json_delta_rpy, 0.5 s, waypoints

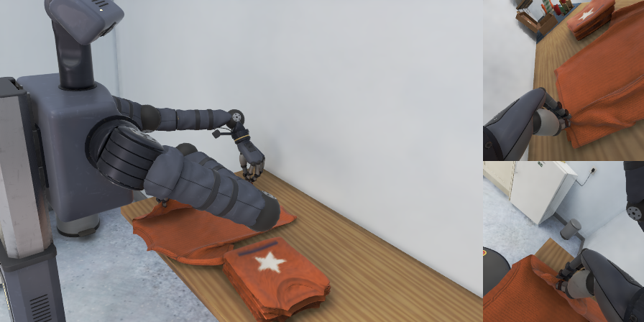R 302 100 64, 1 0 -100, -8 100 0, 0, tips 15 38 125, 22 51 126, 5 53 126, -12 47 122, -27 49 109. L 646 103 48, 0 0 -100, -11 99 0, 0, tips 15 -41 125, 23 -50 126, 5 -50 125, -13 -47 122, -28 -49 109. Base. Camera -233 -948 769, 57 70 -43, 80 -60 6

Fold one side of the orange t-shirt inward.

{"right": {"position": {"x": 0.4, "y": -20.0, "z": -23.5}, "rotation": {"roll": 0.1, "pitch": 0.0, "yaw": -1.5}, "thumb": {"thumb_x": 4.9, "thumb_y": 36.3, "thumb_z": -17.7}, "index": {"index_x": -2.7, "index_y": -19.7, "index_z": -9.2}, "middle": {"middle_x": -0.1, "middle_y": -10.9, "middle_z": -6.0}, "ring": {"ring_x": 0.0, "ring_y": 0.3, "ring_z": -0.1}, "little": {"little_x": 0.1, "little_y": 0.0, "little_z": 0.0}}, "left": {"position": {"x": -0.3, "y": -14.1, "z": -12.7}, "rotation": {"roll": -0.1, "pitch": 0.0, "yaw": 0.0}, "thumb": {"thumb_x": 4.7, "thumb_y": -34.9, "thumb_z": -18.3}, "index": {"index_x": -3.4, "index_y": 19.8, "index_z": -9.7}, "middle": {"middle_x": 0.0, "middle_y": 8.6, "middle_z": -4.3}, "ring": {"ring_x": 0.0, "ring_y": -0.7, "ring_z": -0.1}, "little": {"little_x": 0.5, "little_y": -0.4, "little_z": 0.0}}}
